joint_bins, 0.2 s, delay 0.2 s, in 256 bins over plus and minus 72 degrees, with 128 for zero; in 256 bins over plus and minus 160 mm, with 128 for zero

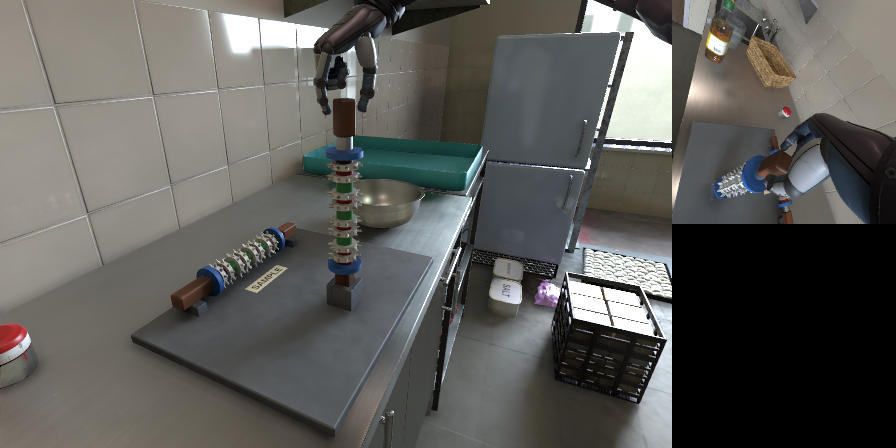R joints 125 44 -118 115 98 -44 24, 475 -66 321, 0 -1 -100, 70 72 -1, 23, tips 13 14 104, 13 64 105, 6 37 61, -8 34 54, -18 33 47. Torso joints 813. Base. Camera 284 401 372, 37 -84 -40, -92 -40 -1

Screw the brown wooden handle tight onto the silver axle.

118 124 138 114 145 112 88 73 128 128 128 128 128 128 128 128 128 128 128 128 128 128 128 128 128 128 128
